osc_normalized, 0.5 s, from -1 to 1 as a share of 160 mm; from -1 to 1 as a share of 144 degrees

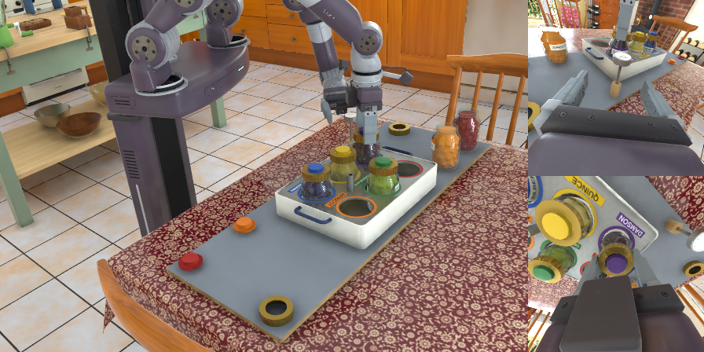R 545 -88 135, -1 -1 -100, -44 90 0, 58. L 454 95 98, 46 -87 -17, -89 -46 -1, 94. Base. Camera 796 -1200 660, -38 79 -48, 92 38 -10

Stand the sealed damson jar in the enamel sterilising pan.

[0.001, 0.002, -0.070, 0.000, 0.000, -0.004, -0.55, 0.000, 0.000, 0.000, 0.000, 0.000, 0.000, -1.00, 0.000, 0.000, 0.000]
